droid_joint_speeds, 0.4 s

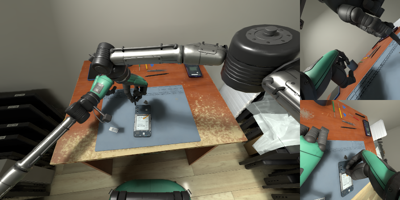R joints 97 0 -100 80 73 -100 118, 465 66 849, -27 1 -96, 73 -65 -21, 0, tips 16 37 125, 21 49 123, 4 52 123, -9 33 67, -19 34 62. L joints 9 39 -22 106 -18 -4 46, 574 161 825, 74 -24 -63, -53 37 -76, 11, tips 17 -29 106, 18 -65 108, 7 -44 74, -10 -40 66, -21 -39 60. Torso joints 217. Base. Head 0 44. Camera 148 1 1258, 60 0 -80, 0 -100 0

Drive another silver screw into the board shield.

[0.14, 0.38, -0.13, 0.62, -0.36, 0.83, -1.61, 1.00, 0.000, 0.000, 0.000, 0.000, 0.000, 0.000, 0.000, 0.000, 0.000, 0.000, 0.000, 0.000, 0.000, 0.000, 0.000, 0.00, 0.00, 0.00, 0.00, 0.00, 0.00, 0.00, 0.88, 0.000, 0.000, 0.000, 0.000, 0.000, 0.000, 0.000, 0.000, 0.000, 0.000, 0.000, 0.000, 0.000, 0.000, 0.000, 0.000, 0.000, 0.000, 0.000, 0.00, 0.00]
